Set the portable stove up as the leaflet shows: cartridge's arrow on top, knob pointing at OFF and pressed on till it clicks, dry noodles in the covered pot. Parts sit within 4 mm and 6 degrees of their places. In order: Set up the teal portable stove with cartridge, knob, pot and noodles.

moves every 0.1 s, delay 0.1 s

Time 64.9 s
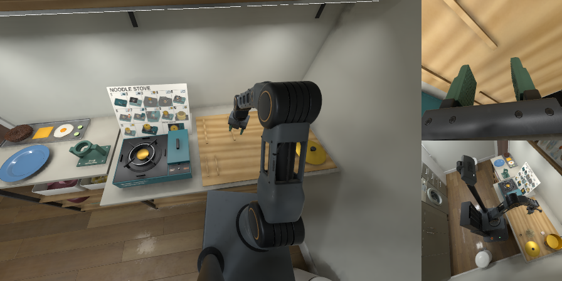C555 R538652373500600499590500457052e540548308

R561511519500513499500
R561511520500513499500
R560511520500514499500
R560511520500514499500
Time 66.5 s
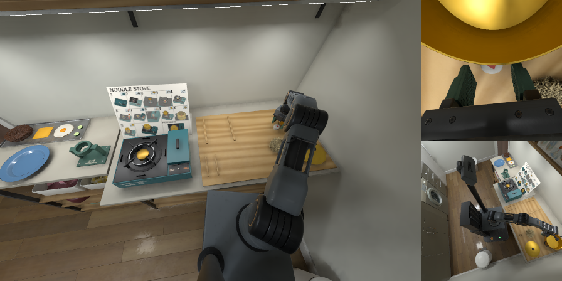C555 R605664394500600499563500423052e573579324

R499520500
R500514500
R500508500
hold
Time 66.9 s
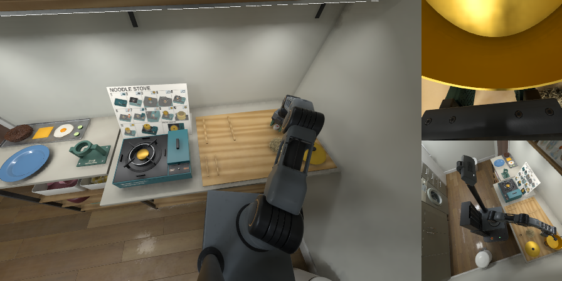C555 R604671394500600499564499423052e573583325

hold
R500500500500500500460
R500500500500500500460
R500500500500500500460
R500500500500500500460
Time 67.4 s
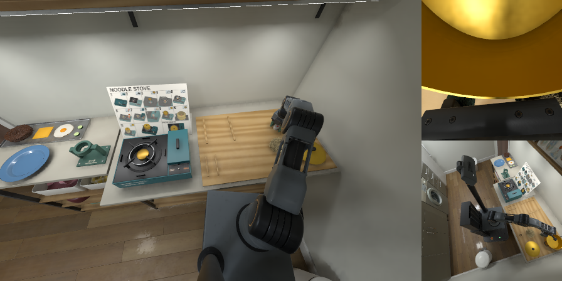C555 R604672394500600499564500423045e573584325

R500500500500500500460
hold
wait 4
R497493499
R494487498
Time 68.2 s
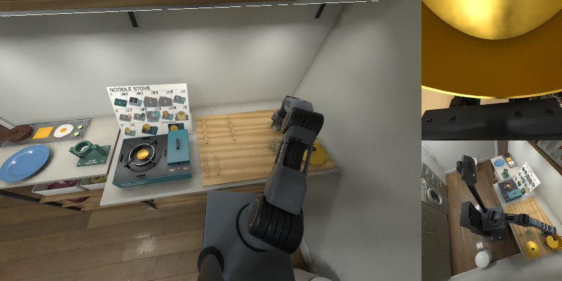C555 R604672394500600499564500423035e573584325

R489493497
R486503496
R490508498
R496508499
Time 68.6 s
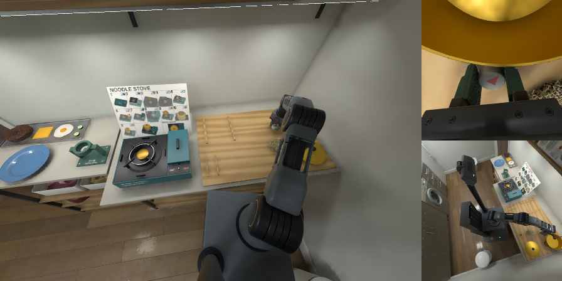C555 R600670393500600499564499423035e571579324

hold
R500501500500500500517
hold
hold
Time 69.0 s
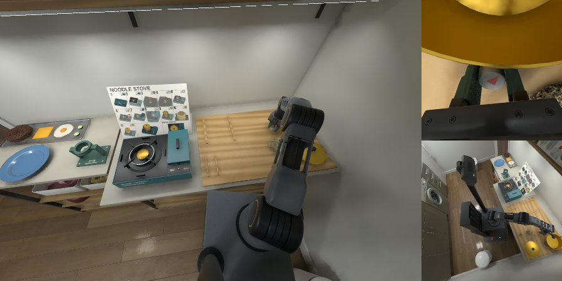C555 R599672393500600499564499423035e570580325

hold
hold
hold
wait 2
R500498500500495500500
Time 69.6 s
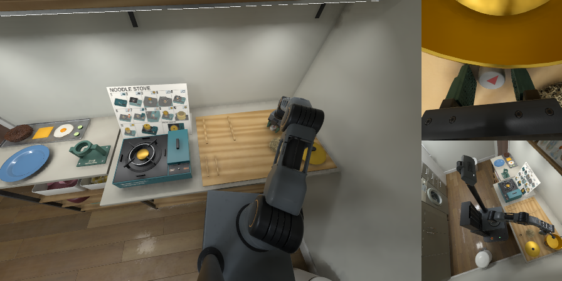C555 R599672393500600499564499423052e570580325

R500495500500489500500
R500494500500487500500
R500495500500486500500
R500495500500486500500
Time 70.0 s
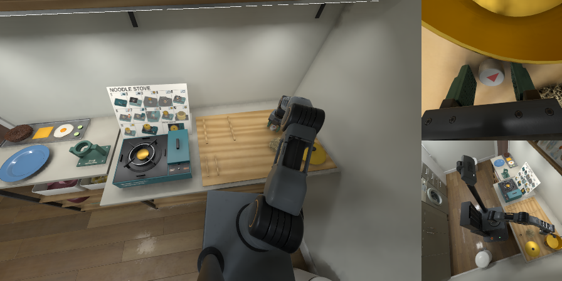C555 R599670393500600499574499432052e570579324

R500495500500485500500
R500496500500485500500
R500496500500486500500
R500495500500486500500
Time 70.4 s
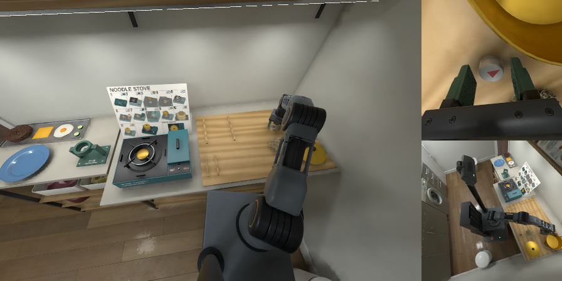C555 R599668393500600500587500451052e570577324

R500495500500485500500
R500495500500484500500
R500494500500483500500
R500494500500484500500
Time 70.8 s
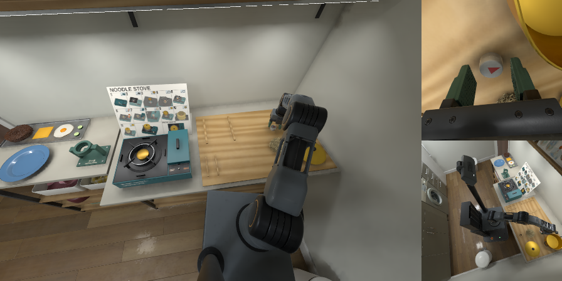C555 R599666393500600500596500473052e570576323

R500495500500488501500
R500497500500494501500
R500499500500498500500
hold
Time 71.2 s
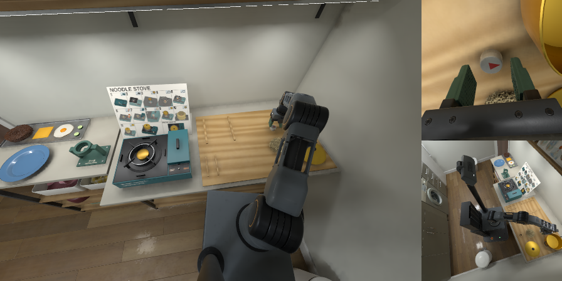C555 R599664393499600500600501491052e570575323

hold
R500510499
R499519499
R499519500
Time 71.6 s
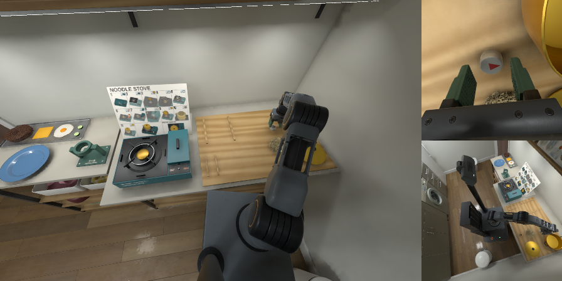C555 R599666393500600500600500491052e570576323

R500513501
R500507500
R500502500
hold
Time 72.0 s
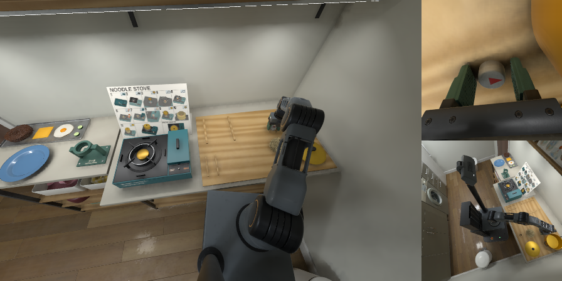C555 R599672392500600500600500491052e570579325

R500500500500500500460
R500500500500500500460
R500500500500500500460
R500500500500500500460
R500500500500500500462
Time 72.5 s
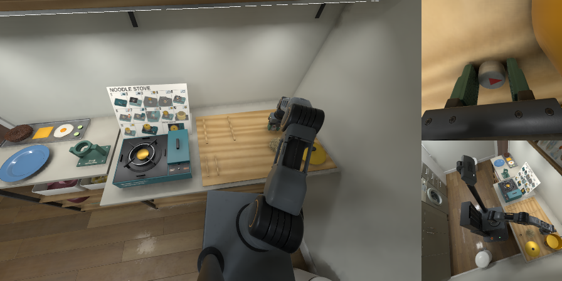C555 R599672392500600500600500491038e570579325

hold
hold
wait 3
R495489497
R488479493500497500500
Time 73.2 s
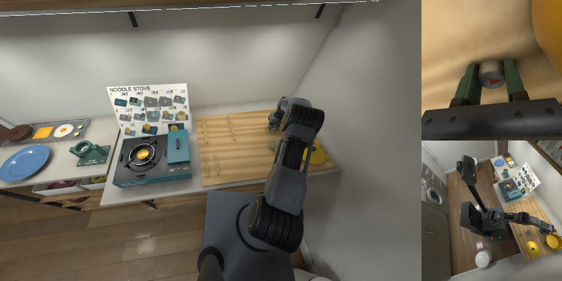C555 R598672392500600500600500491035e570579325

R472477485500488500500
R458482477500479500500
R453486474500472500500
R454489473499467500500
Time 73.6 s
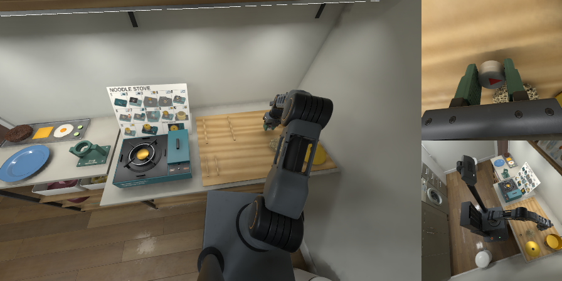C555 R585663385500600501599500514035e564565319

R455491474499466500500
R454492474499466500500
R454492474499465501500
R454492474499464501500
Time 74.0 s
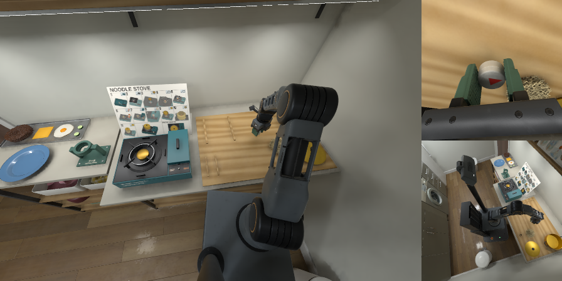C555 R564658373500600500579500562035e554553312

R454492475500465500500
R454492475500466500500
R454492474499465501500
R454492474499465501500
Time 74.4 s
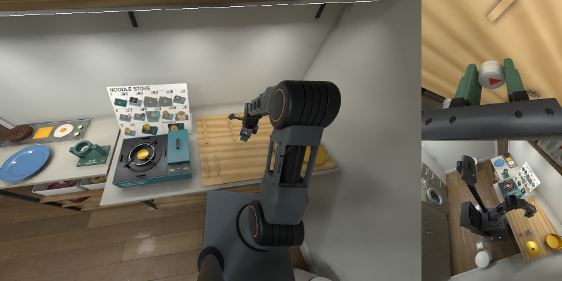C555 R544655362500600500536500593035e544545303

R454492475500465500500
R453492475500465500500
R453492475499465501500
R454492475499465501500
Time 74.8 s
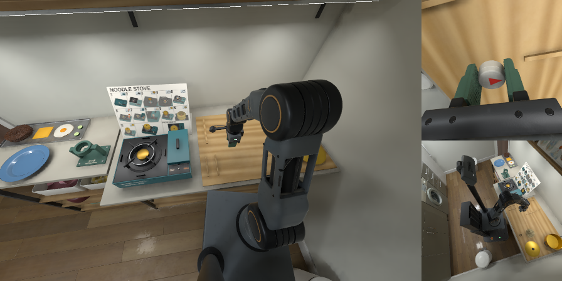C555 R523651350501600500483500599035e536539294

R454492475500465500500
R454492474500465500500
R454491475499465501500
R454491475499465501500
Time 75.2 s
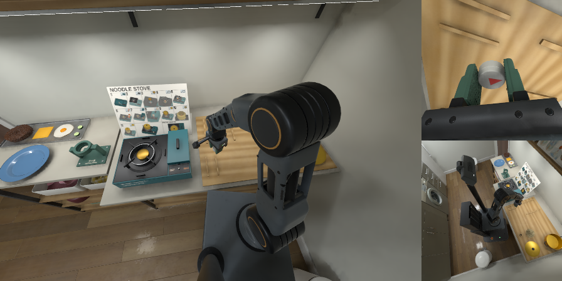C555 R503647339501600500434501575035e529537286

R454492475500466501500
R453493475500466500500
R453494475499465500500
R452496475499465500500
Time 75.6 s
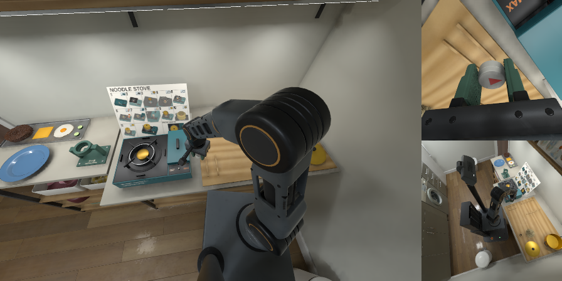C555 R482644328501600500405501532035e523536281

R452501475499469501500
R455507476499475501500
R469515484500485501500
R486520493500494501500
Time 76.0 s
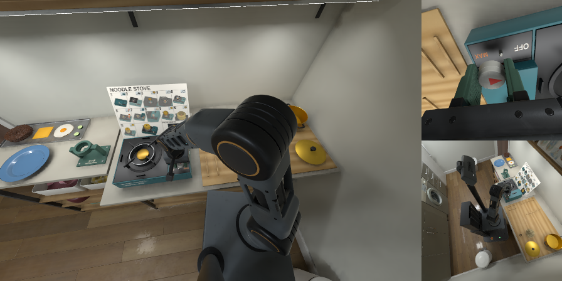C555 R463646317501600500401501489035e515538279

R495513498
R498504500500500500500
hold
hold
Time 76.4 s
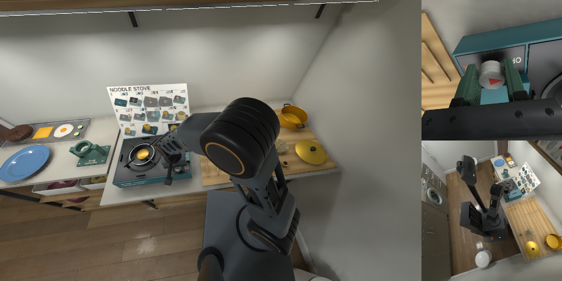C555 R461650316501600500401500486035e510541281

hold
R501501500
R501502500
R501503500
R501504500
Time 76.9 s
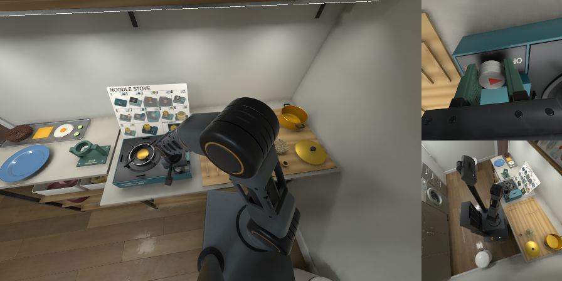C555 R461651316501600500401500486035e510541281

R501505500
R500506500500499500500
R501508500
R501506500
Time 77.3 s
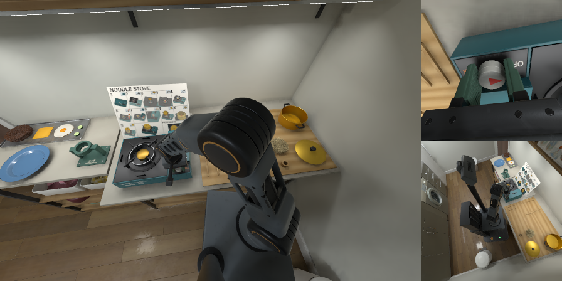C555 R461653316500600500401500486035e509541281

R501504500
R501504500
R501506500
R501507500
R501508500
hold
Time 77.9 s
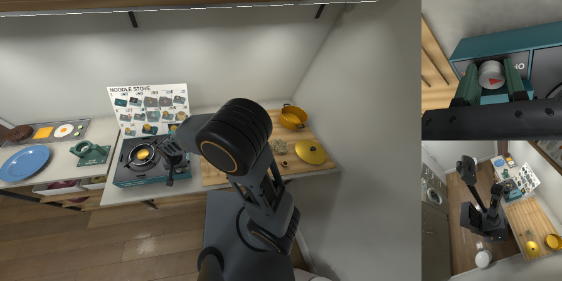C555 R461654316500600500401500486035e508542282

hold
R502503500
R502499500
R502498500
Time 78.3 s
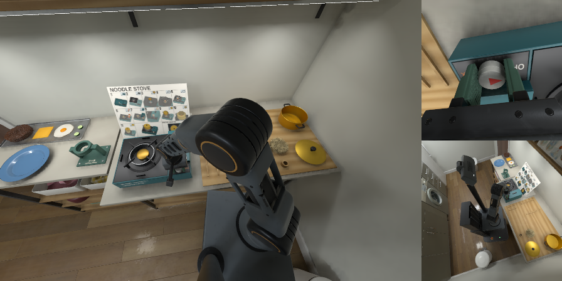C555 R461654316500600500401500486035e508542282

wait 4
R501500500500500500500
hold
hold
hold
R500500500
hold
hold
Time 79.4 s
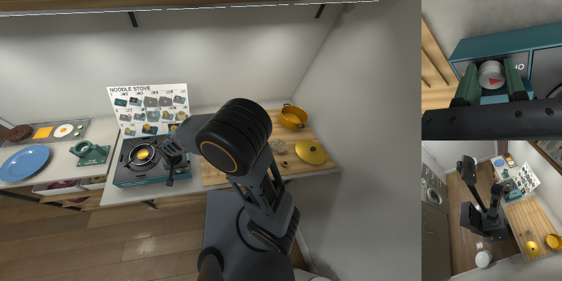C555 R461654316500600500401500485035e508542282

hold
R500500500500500500511
hold
hold
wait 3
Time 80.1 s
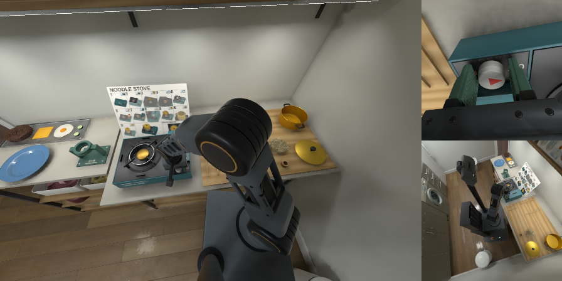C555 R461654316500600500401500485046e508542282

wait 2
R501489500
R505478502500501500478
R519479509500503500500
R534487517499507500500
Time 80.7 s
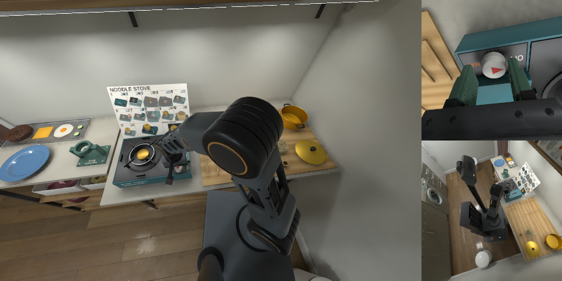C555 R463648317500600500401500487046e511540280

R547493524500516500500
R555498528500524500500
R558501530500529500500
R558503530500530499500
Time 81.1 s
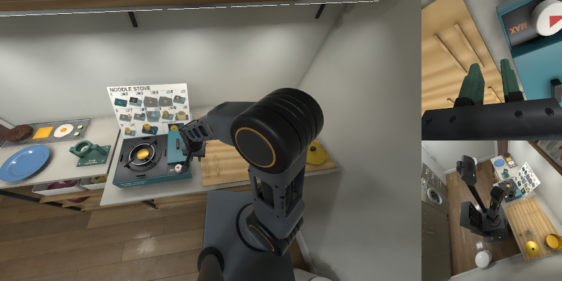C555 R484646328499600499401499515024e522536281

R558503529501530499500
R558502530501531500500
R559502530501531500500
R558503530500530499500
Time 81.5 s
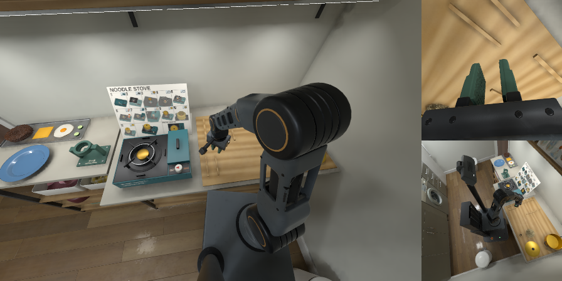C555 R510647341498600500419499559024e531536285

R557503530500530499500
R557502530501530499500
R558502530501530499500
R559503531501531499500
